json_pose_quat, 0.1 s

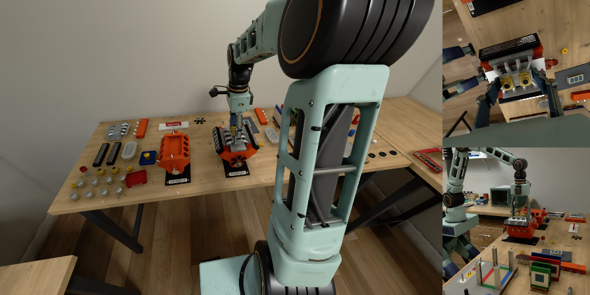R 503 -9 957, -1 0 -100, 100 0 -1, 79. Base. Camera 0 123 1392, 70 -11 -71, -15 -99 0
{"arm": {"position": [0.503, -0.009, 0.957], "rotation": [0.005, -0.706, -0.708, 0.005], "gripper": 0.079}, "base": [0.000, 0.000, 0.000]}

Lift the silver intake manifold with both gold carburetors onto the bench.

{"arm": {"position": [0.504, -0.010, 0.972], "rotation": [0.004, -0.706, -0.709, 0.003], "gripper": 0.071}}
